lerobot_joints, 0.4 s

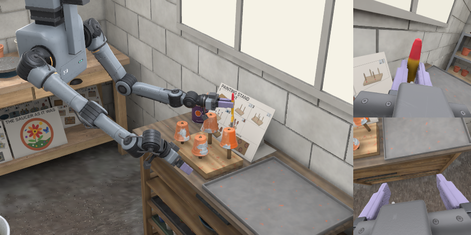R joints 57 1 48 46 -43 -88 -43, 734 -299 1177, 38 52 -76, 80 -59 0, 94. L joints 26 6 -7 65 8 -1 9, 786 283 1179, 100 7 2, 7 -100 0, 20. Torso joints 724. Base. Camera 1303 -1848 2300, -31 82 -48, 94 35 -1
{"right_j1.pos": 57.1, "right_j2.pos": 0.6, "right_j3.pos": 48.5, "right_j4.pos": 45.6, "right_j5.pos": -43.0, "right_j6.pos": -87.9, "right_j7.pos": -43.5, "right_grip.pos": 100, "left_j1.pos": 26.3, "left_j2.pos": 6.1, "left_j3.pos": -7.3, "left_j4.pos": 65.3, "left_j5.pos": 8.1, "left_j6.pos": -0.9, "left_j7.pos": 8.6, "left_grip.pos": 21, "t1.pos": 724.4, "forward.pos": 0.0, "left.pos": 0.0, "turn_left.pos": 0.0}

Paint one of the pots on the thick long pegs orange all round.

{"right_j1.pos": 57.1, "right_j2.pos": 0.6, "right_j3.pos": 48.4, "right_j4.pos": 45.5, "right_j5.pos": -42.9, "right_j6.pos": -87.9, "right_j7.pos": -43.5, "right_grip.pos": 100, "left_j1.pos": 27.1, "left_j2.pos": 6.0, "left_j3.pos": -7.5, "left_j4.pos": 73.7, "left_j5.pos": 8.1, "left_j6.pos": -9.8, "left_j7.pos": 7.6, "left_grip.pos": 0, "t1.pos": 724.4, "forward.pos": 0.1, "left.pos": 0.0, "turn_left.pos": 0.0}
